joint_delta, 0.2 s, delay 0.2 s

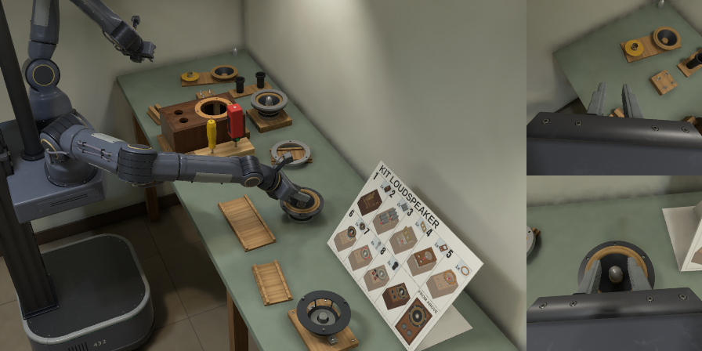R joints 63 60 54 66 128 -23 -19, 660 -538 894, 76 1 -65, 1 -100 0, 40. L joints 4 20 30 123 100 -72 123, 435 239 1017, 42 54 -73, 78 -62 0, 24. Torso joints 515. Base. Camera -44 -1750 2109, 33 70 -63, 90 -43 0

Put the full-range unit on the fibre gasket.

R500527491496487522496500 B500500500
